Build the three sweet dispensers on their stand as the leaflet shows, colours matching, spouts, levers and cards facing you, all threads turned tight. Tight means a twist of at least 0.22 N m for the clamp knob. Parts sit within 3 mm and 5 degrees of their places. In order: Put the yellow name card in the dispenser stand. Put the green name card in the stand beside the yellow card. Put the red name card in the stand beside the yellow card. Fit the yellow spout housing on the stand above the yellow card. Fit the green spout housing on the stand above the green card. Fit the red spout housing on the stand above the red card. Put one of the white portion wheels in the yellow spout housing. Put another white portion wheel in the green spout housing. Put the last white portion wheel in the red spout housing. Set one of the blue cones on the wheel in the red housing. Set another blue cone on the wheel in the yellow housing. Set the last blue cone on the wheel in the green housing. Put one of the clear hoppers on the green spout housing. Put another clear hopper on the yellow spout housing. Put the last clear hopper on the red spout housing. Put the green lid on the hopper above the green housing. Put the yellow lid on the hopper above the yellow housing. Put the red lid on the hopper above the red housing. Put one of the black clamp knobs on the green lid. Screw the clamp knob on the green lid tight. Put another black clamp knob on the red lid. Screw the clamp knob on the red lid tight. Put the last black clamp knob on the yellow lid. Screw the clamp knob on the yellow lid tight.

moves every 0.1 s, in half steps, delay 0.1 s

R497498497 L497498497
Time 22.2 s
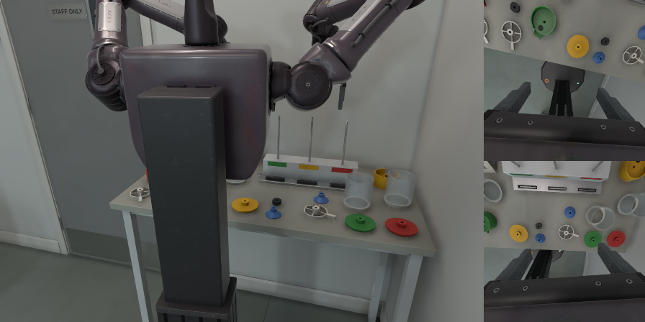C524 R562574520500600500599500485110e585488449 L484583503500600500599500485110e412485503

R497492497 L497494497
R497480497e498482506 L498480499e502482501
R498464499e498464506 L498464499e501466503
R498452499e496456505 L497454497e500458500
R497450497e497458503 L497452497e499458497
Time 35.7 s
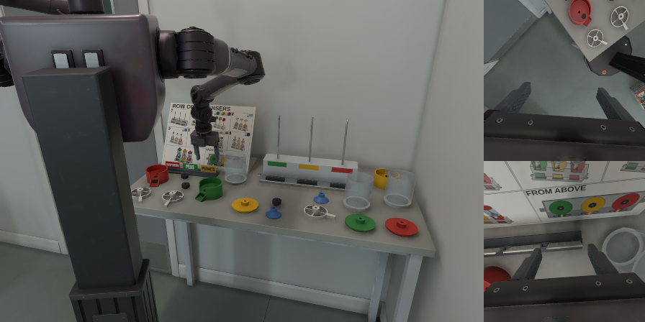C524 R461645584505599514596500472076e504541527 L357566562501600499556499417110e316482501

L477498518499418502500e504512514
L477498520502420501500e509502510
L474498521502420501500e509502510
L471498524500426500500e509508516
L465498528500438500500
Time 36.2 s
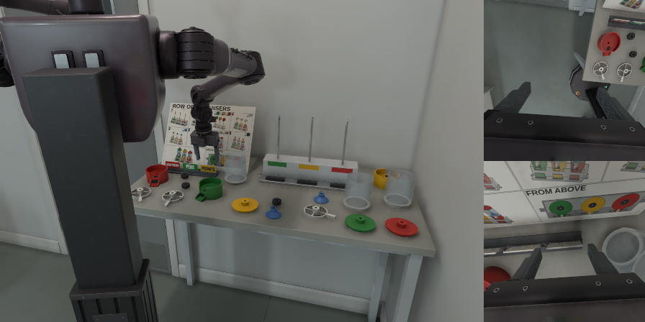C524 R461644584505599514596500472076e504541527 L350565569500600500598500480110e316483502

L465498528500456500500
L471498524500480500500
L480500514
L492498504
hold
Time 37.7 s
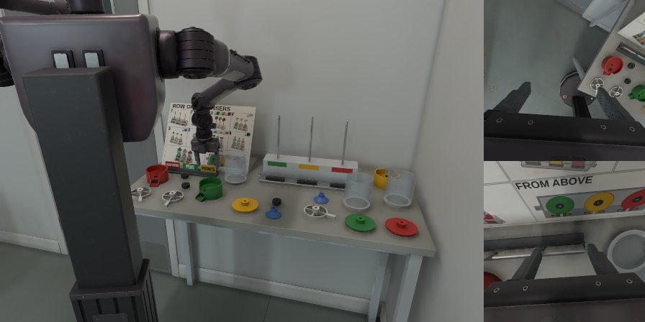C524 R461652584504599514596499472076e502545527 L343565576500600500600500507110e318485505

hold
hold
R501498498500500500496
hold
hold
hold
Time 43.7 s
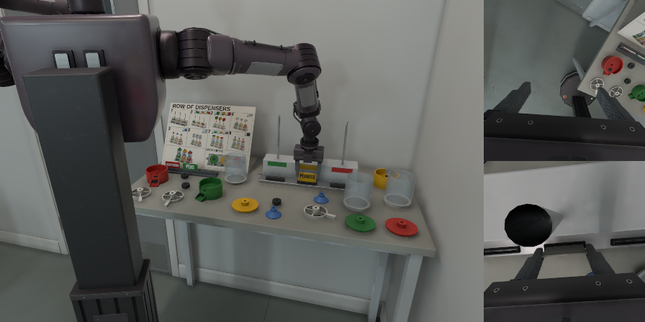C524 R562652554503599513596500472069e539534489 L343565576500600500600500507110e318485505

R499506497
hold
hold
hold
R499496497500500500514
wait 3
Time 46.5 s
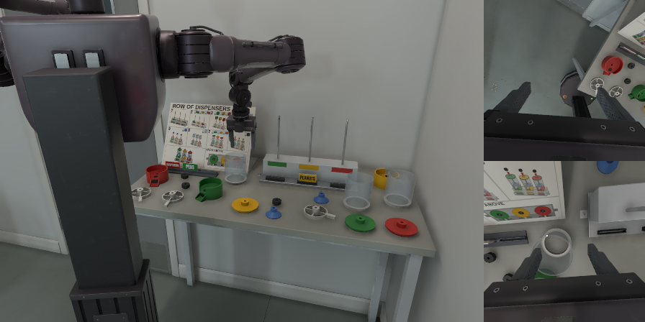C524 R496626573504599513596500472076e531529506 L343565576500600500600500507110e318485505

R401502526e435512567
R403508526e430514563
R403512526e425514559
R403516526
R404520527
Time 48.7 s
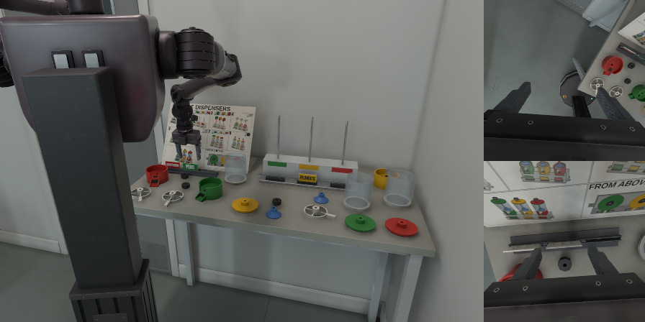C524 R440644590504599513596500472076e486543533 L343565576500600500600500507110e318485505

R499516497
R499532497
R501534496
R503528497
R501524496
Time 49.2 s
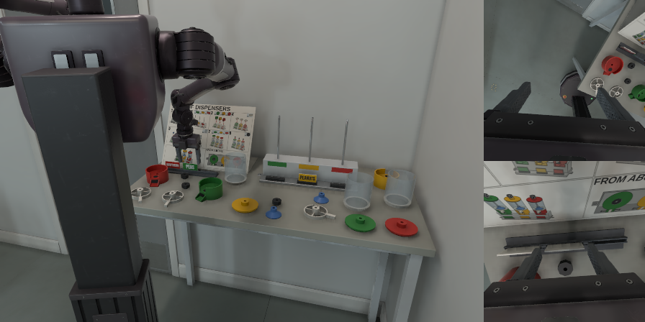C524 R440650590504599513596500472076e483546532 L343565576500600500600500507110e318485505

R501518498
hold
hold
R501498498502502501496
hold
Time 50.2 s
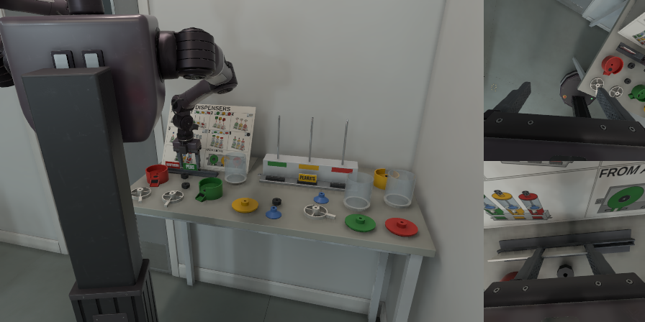C524 R440654590504599514596500472070e482549532 L343565576500600500600500507110e318485505

hold
hold
R501498498
hold
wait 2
R501480496
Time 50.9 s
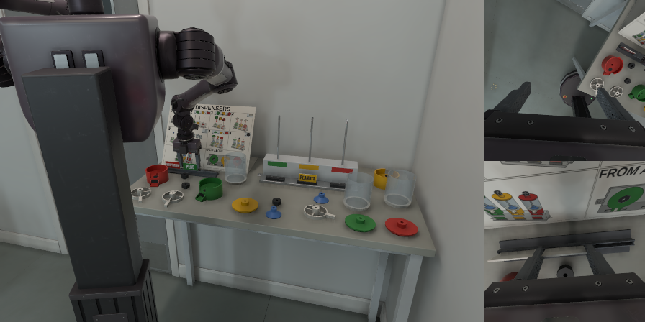C524 R440654590504599513596500471069e482549532 L343565576500600500600500507110e318485505

R504456495
R522432492e532462505
R539420486e553454499
R562420479e568454491
R580430474
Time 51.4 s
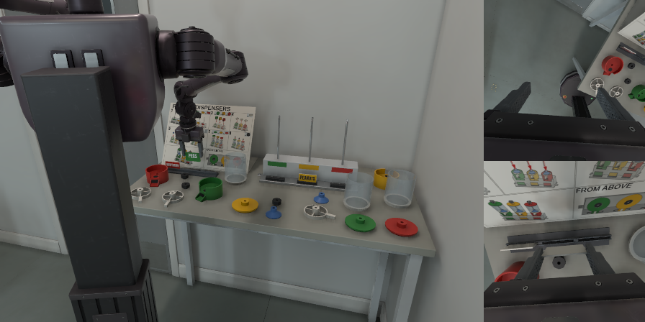C524 R446639588504599514596500472069e491541532 L343566576501600500600499507110e318485505

R589440473
R594448471
R597454469
R599462468
R599470468e561476449
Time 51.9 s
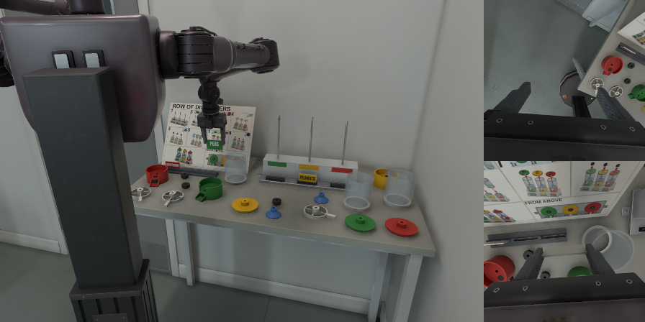C524 R472624580504599514596500472069e515532521 L343565576500600500600500507110e318485505

R601476469
R603484469
R604492467
R604502467
R602512467
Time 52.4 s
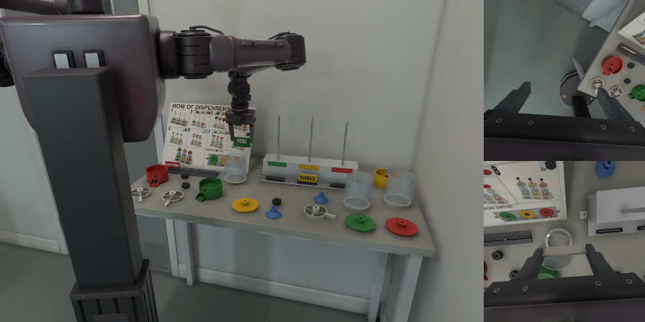C524 R500619572504599514596500472069e532528503 L343565576500600500600500507110e318485505

R599524468501500498500
R594538471
R581558472
R566572478
R543576485e494514513
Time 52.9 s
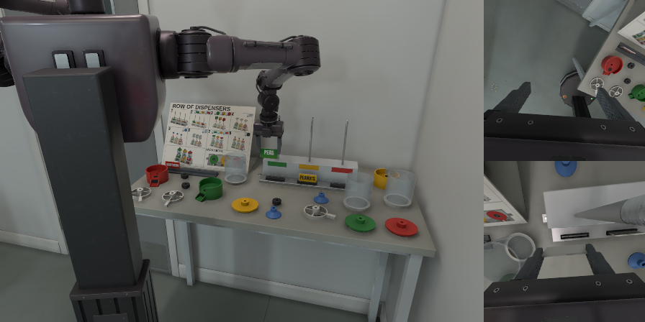C524 R526631564504599513596500472069e539529490 L343565576500600500600500507110e318485505

R522572491e489516521
R509556497e487518525
R501538496
R497516495
R497502495
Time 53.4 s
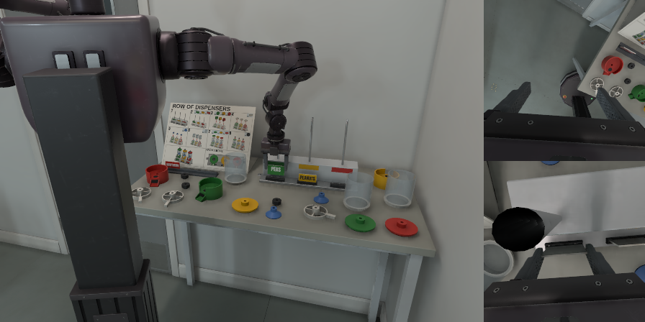C524 R532647563504599514596500472069e537533493 L343565576500600500600500507110e318485505

hold
hold
hold
R498498499
R498500499
R497504497
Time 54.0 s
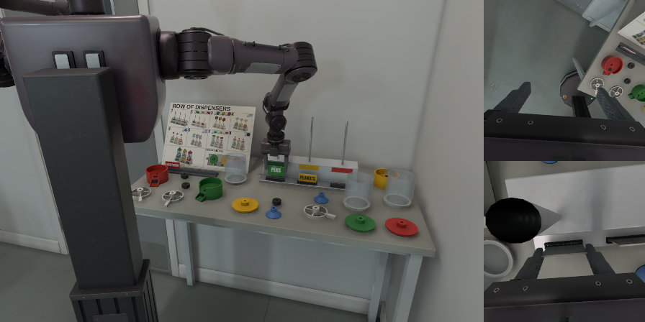C524 R532648563504599514596500472069e537533493 L343565576500600500600500507110e318485505

R497508497
R499508497
R499510497
R499512497
R499512497
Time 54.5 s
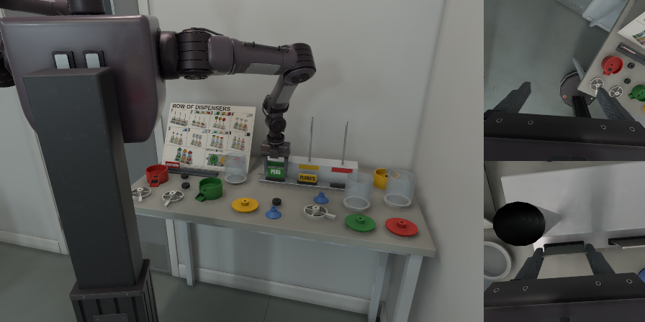C524 R531650563504599514596500472069e537534494 L343565576500600500600500507110e318485505

R499514497
R499510497
R499504497
hold
hold
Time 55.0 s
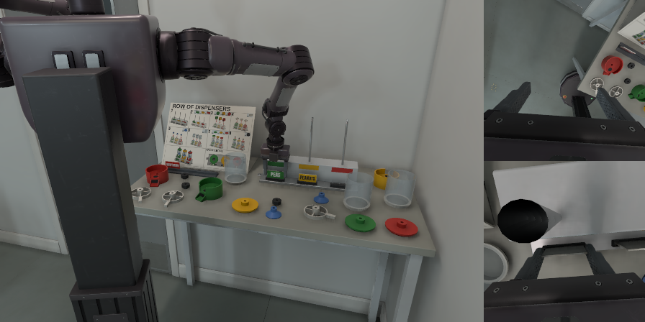C524 R531653563504599514596500472069e536536496 L343565576500600500600500507110e318485505

hold
R499500497
R499498497500500500514
hold
hold
hold
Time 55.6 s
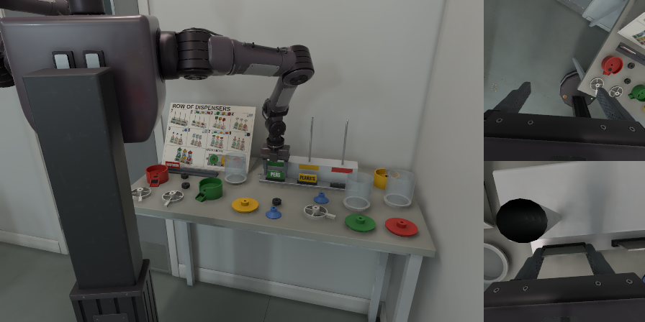C524 R531653563504599514596500472070e536536495 L343565576500600500600500507110e318485505

R499498497
hold
R499492497
R497470495
R494444492500500500496
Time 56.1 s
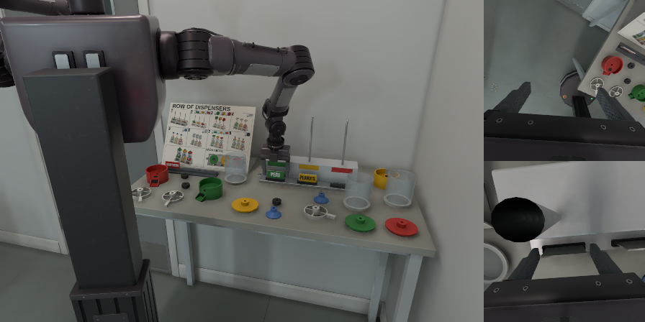C524 R531653563504599514596500472083e536536495 L343565576500600500600500507110e318485505

R484422492503500499500
R468410500
R441426514503500499500
R413448526503500499500e487492533
R399462529504500499497e480494546
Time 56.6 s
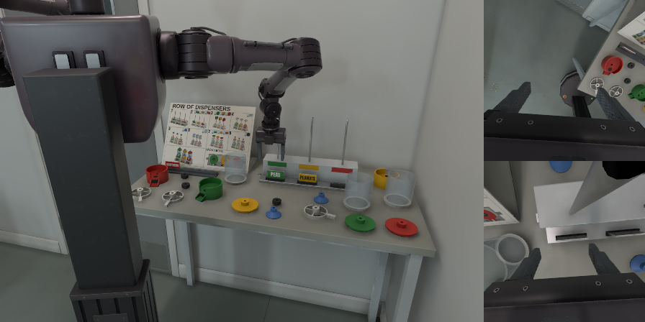C524 R524634563505599516596500471079e540530489 L343565575500600500600500507110e318485505

R395466530505498497500
R397470529505498497500
R397470529504500499500
R396476526504500499500
R394482528507500498500e450504568
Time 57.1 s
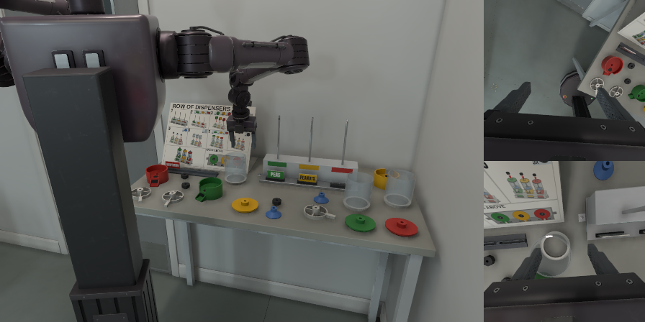C524 R496624572506598520596500472076e533529502 L343565576500600500600500507110e318485505

R393488529507500498500e440502571
R395494530504500499500e432506570
R395500530504500499500e427508566
R395504530507500498500
R397510529507500498500
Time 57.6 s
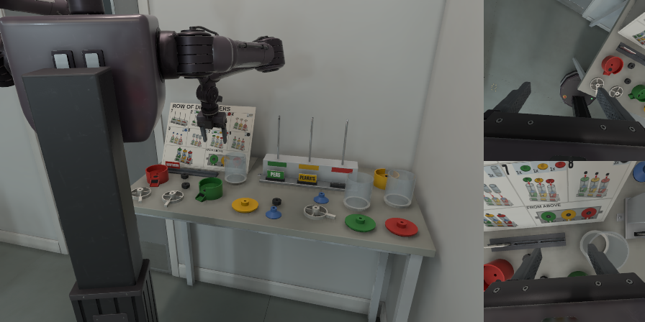C524 R467622581507597525596500472076e517531520 L343565576500600500600500507110e318485505

R396516528504500499500
R398522527504500499500
R400528528507498498500e397522535
R404536527507498498500e396522526
R411544525506500500500e393530517
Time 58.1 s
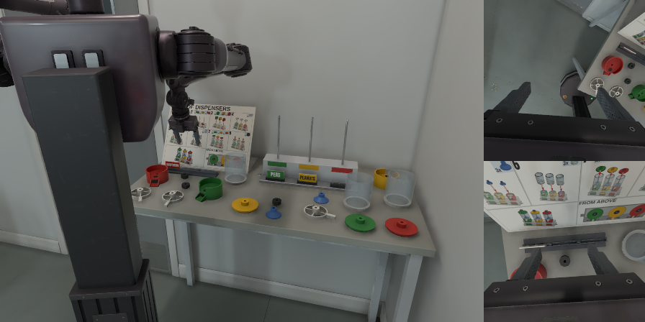C524 R438628590509595530596499472076e491536533 L343565576500600500600500507110e318485505

R428552518
R449554513
R472546508
R491534501502500501500
R501518498
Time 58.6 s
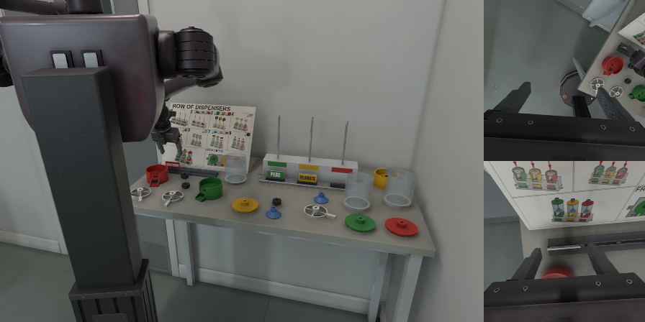C524 R420642596510594532596500472076e469545534 L342565576501600500600500507110e318485505

hold
hold
R503498497
R503502497
R503516497
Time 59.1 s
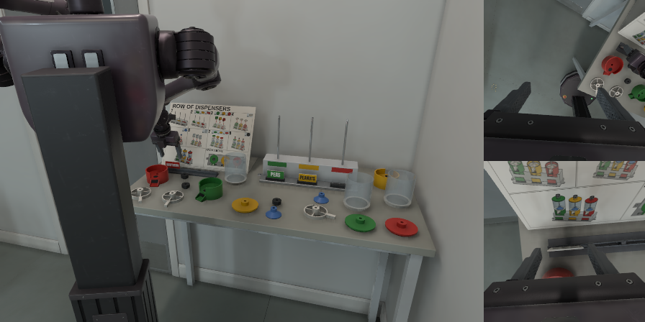C524 R419644596510594533596500472076e468546534 L343565576500600500600500507110e318485505

R505530497
R504532499
R501530496
R501524496
R503518497
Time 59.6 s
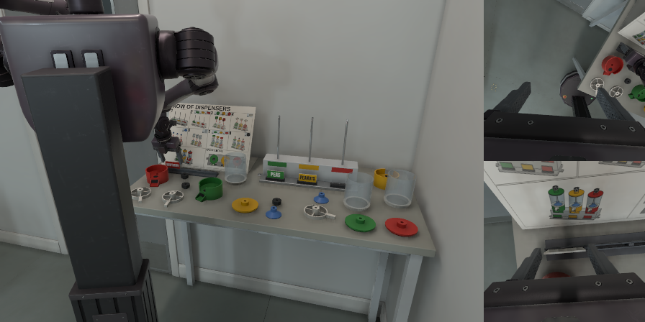C524 R420652596510594533596500472076e465550532 L343565576500600500600500507110e318485505

R503508497
R501502496
hold
R501498496500500500496
R503496497
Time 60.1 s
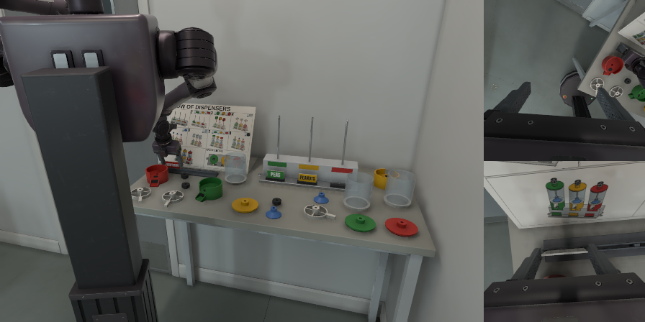C524 R420655596510594533596500472076e464552531 L343565576500600500600500507110e318485505

hold
R503498497502500501496
R503498497502500501496
R503498497500500500496
hold
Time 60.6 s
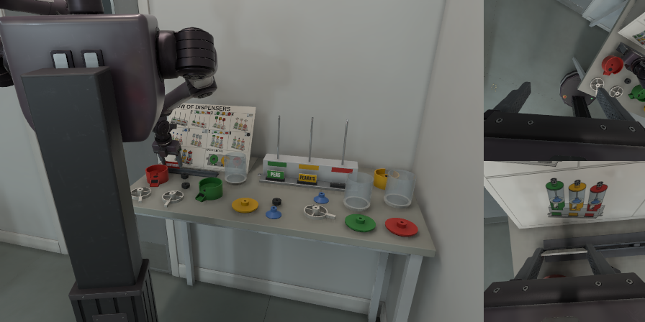C524 R420655596510594533596500472070e465552532 L343565576501600500600500507110e318485505

R501498496500500500496
hold
hold
R503482497
R506464494
R528456480500496500500
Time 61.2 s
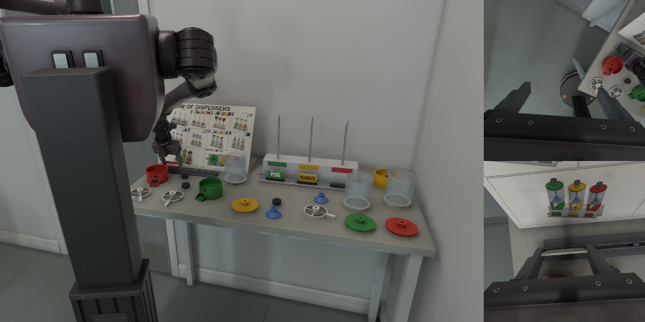C524 R420653596510594533596500472069e465551532 L343565576501600500600500507110e318485505

R551456462500492500500
R567454453500484500500
R574456445500478500500
R574458443500476500500
R574460445498476499500
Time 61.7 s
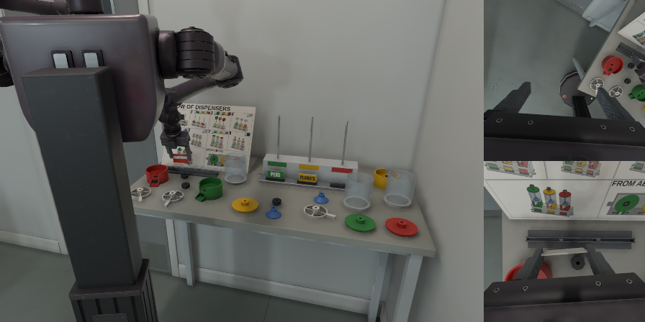C524 R433641586506594535599500483069e490543532 L343565576501600500600500507110e318485505

R572462444498476499500
R572464444500476500500
R574464443500476500500
R574462443498476499500
R572462442498478499500
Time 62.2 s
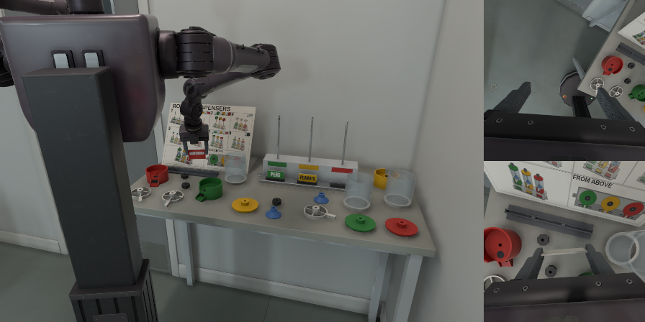C524 R453631570498594535600500507069e518535518 L343565576501600500600500507110e318485505

R569464445500480500500
R561470451500484500500
R549474460500488500500
R537480470
R525488481
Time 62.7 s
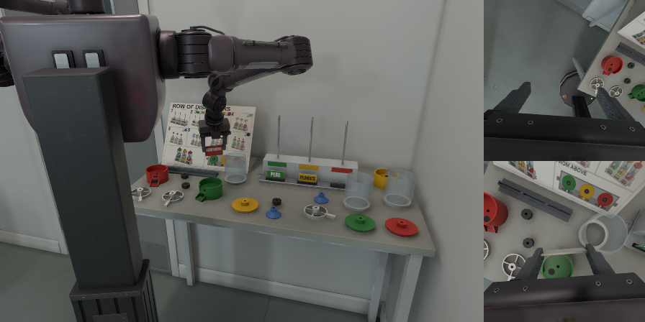C524 R471621556492594534597500524069e536529496 L343565576500600500600500507110e318485505

R512494489
hold
hold
hold
hold
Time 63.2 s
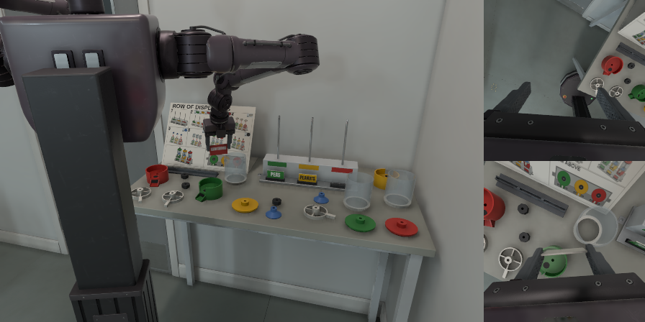C524 R475620554492594534597500524069e539528491 L343565576500600500600500507110e318485505

hold
R499498497
R498498499
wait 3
B501498497
B505490487
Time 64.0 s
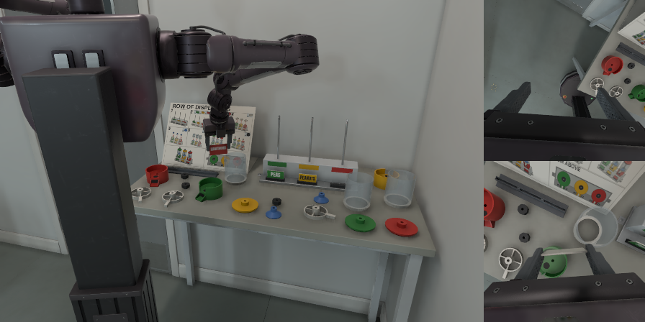C524 R474620554492594534597500524069e539528491 L343565576500600500600500507110e318485505

B511479473
B516469459
B519460447
B521452438
B523448432
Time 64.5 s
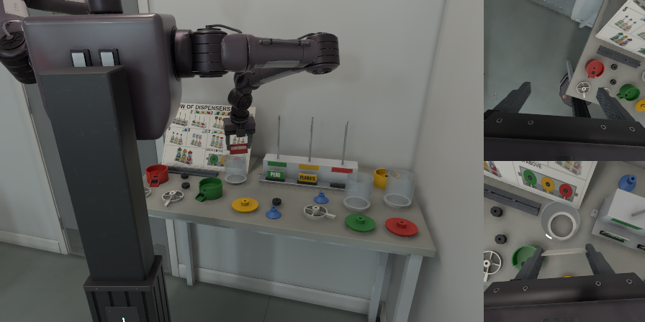C524 R500620553496594534599499512069e557528483 L372566591501600500600499495110e340485524

L499494489502500501500 B524446429
L493496489 B524446429
B523449433
B521454439
B518460447
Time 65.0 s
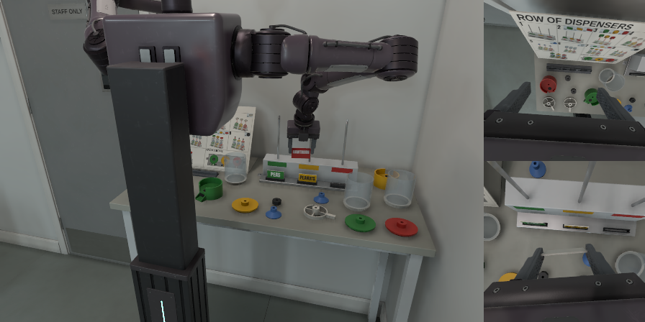C524 R557620539505594534599500486069e592528456 L444565609500600500595500468110e393485554

B515468458
B511479471
B505490486
hold
hold
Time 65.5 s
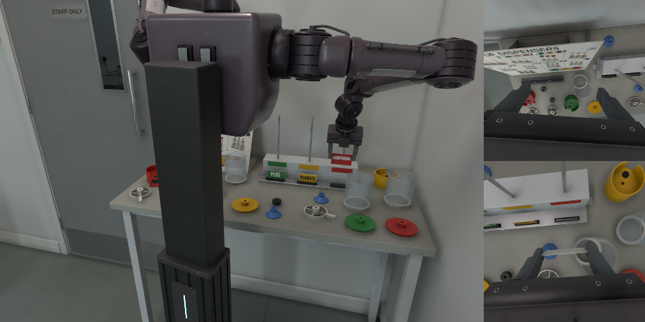C524 R586620526509594534596501472069e608528439 L484565611499600500589501455110e424485563

hold
hold
hold
hold
hold
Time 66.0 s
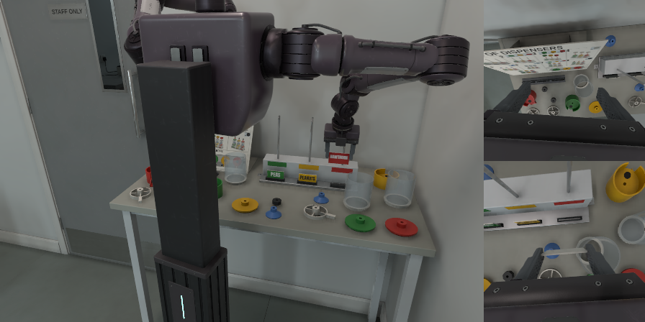C524 R584620526510594533596500472069e607528439 L481565611500600500589500455110e424485563

hold
hold
R496500501
R506514513
R516530527 L501500498
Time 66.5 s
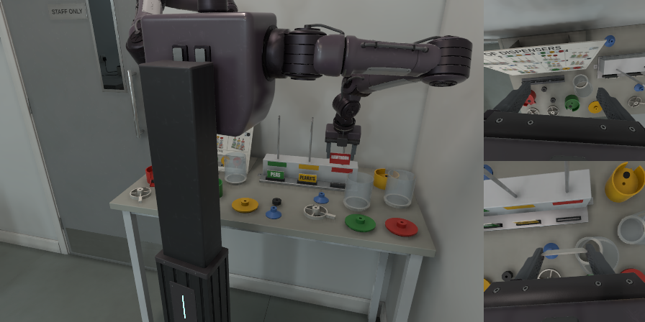C524 R584620526510594533596500472069e608528439 L482565611500600500589500455110e424485563

R523548539
R524560548
R521564549
R519562544
R516556535
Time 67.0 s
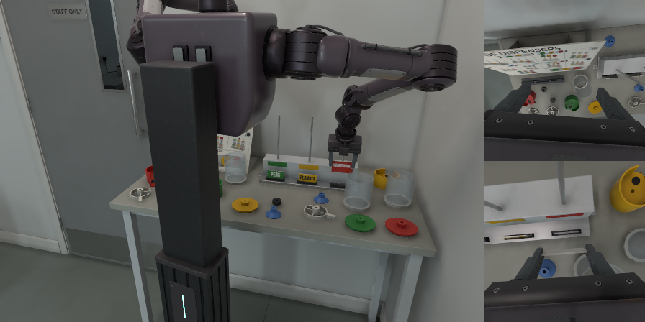C524 R590634538510594533596500472069e608534452 L482566611500600500589500455110e424485563

R512548527e490520547
R507536517
R504524508
R500514500
hold
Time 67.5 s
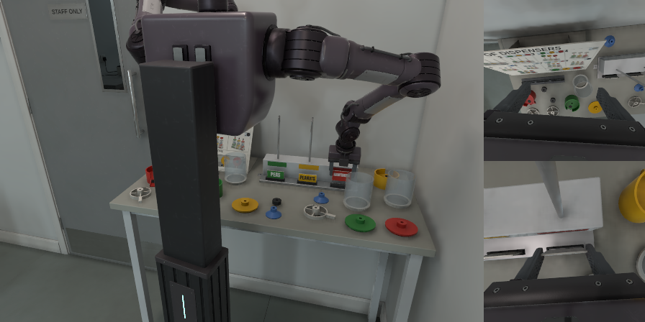C524 R594647545510594533596500472069e606539461 L482565611500600500589500455110e424485563

hold
hold
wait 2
R501496498
hold
R498498499
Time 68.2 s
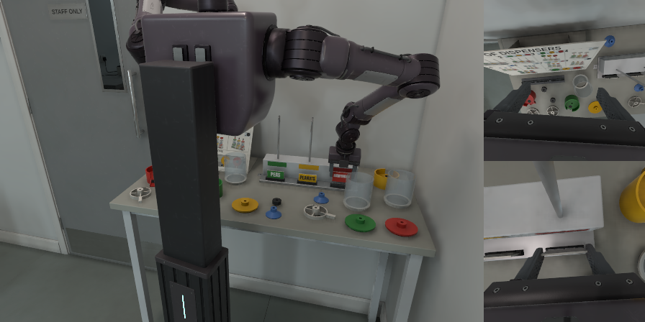C524 R594647545510594533596500472069e606539461 L482565611500600500589500455110e424485563

hold
hold
R497502497
R495508496497500501500
R497510497
R497510497
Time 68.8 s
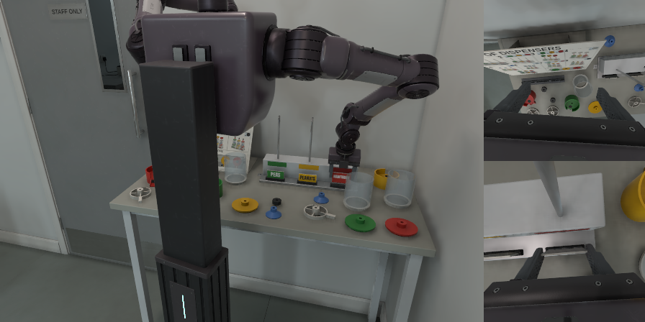C524 R593649545509594532596500472069e606540462 L482565611500600500589500455110e424485563

R499512497
R499514497
R499514497
R498512499
R498508499
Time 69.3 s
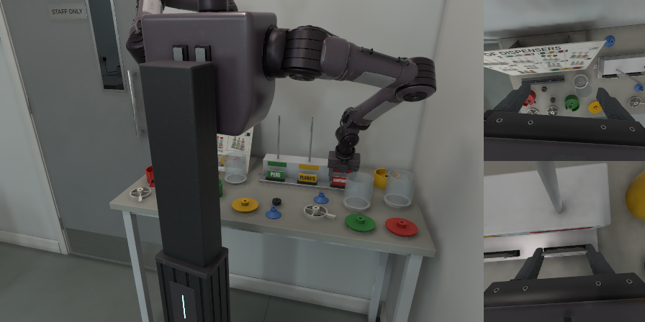C524 R594653545509594532596500472069e605541463 L482565611500600500589500455110e424485563

hold
hold
R499498497
R499498497500500500514
hold
R498498499
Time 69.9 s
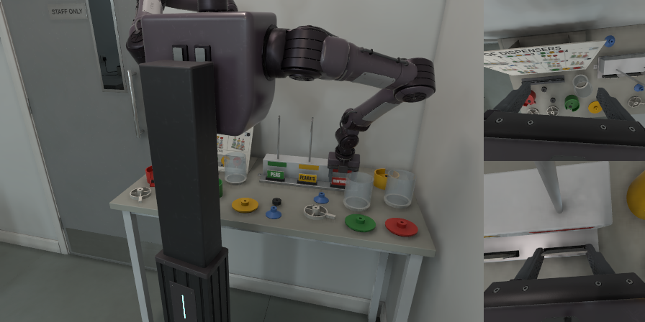C524 R594653545509594532596500472069e605542463 L482565611500600500589500455110e424485563

hold
hold
hold
R499494497
R497470495
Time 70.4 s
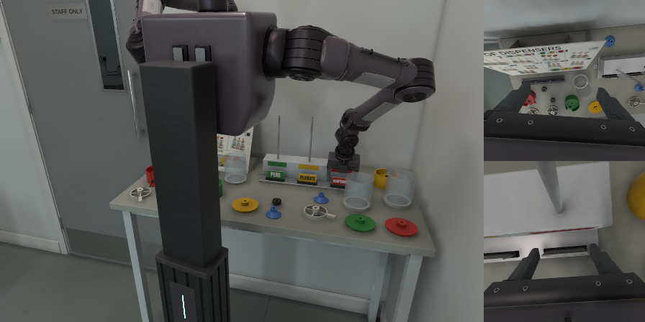C524 R593653545509594532596500472083e605542464 L482565611500600500589500455110e424485563

R499444491499496497500
R501430490492474487500e509460499
R508428494486448474527
R532446505481434468500
R556470510477430467500
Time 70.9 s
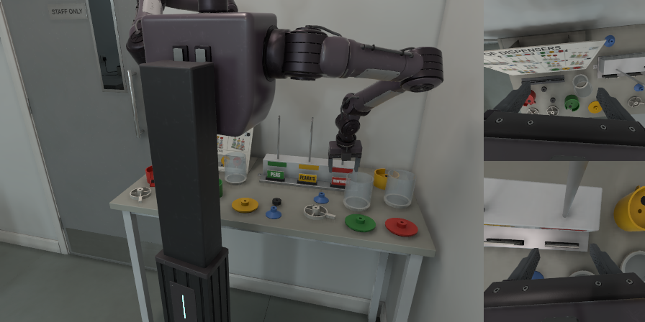C524 R594639543513595530599489492083e607534461 L482565611500600500589500455110e424485563

R565486513475428468500
R567494514474428470500e490476549
R566496512474428472500
R566494512471428473500
R566498512468428475500
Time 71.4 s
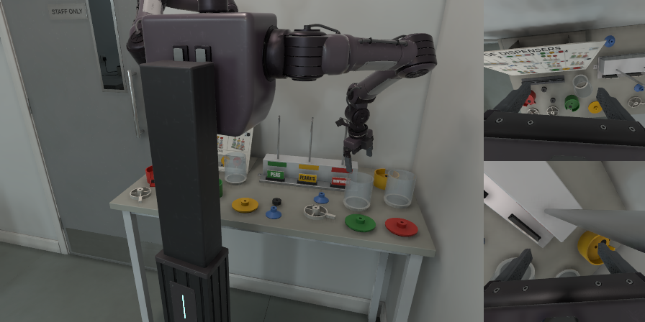C524 R612635547524595519573469561110e605527471 L482566611500600500589500455110e424485563

R565498513468428477500e479504550
R565500513465428478500e479516544
R565504513465430480500e476526547
R562510510468440483500e473530548
R558512511475452487500e472532545
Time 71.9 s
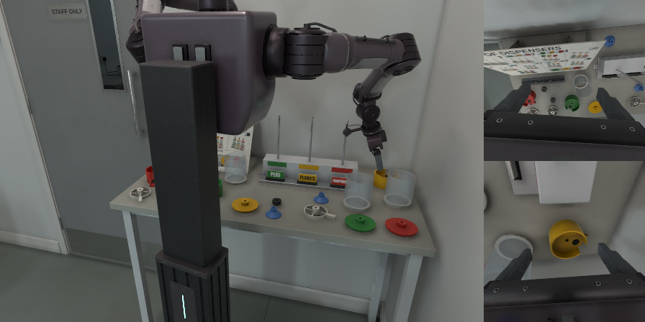C524 R631636551534594508510487599110e600529483 L482566611500600500589500455110e424485563

R542514508485472493500e476534534
R524516504
R511510499
hold
R497498497
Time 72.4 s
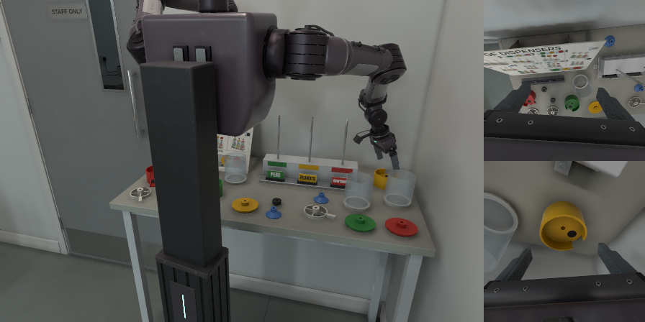C524 R642640554538592505487500599110e596535489 L482565611500600500589500455110e424485563

hold
hold
hold
R497498497
R497498495
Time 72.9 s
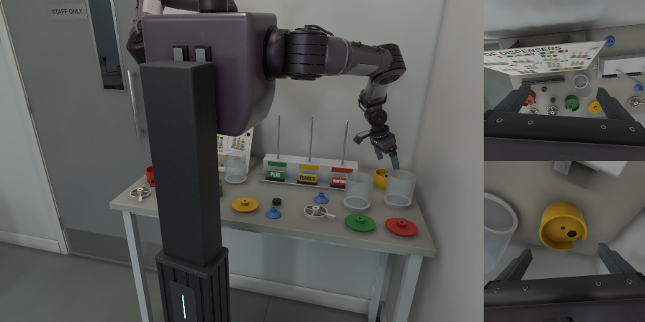C524 R642640554538592505487500599110e596535489 L482565611500600500589500455110e424485563

R497498495
hold
hold
hold
R497520497
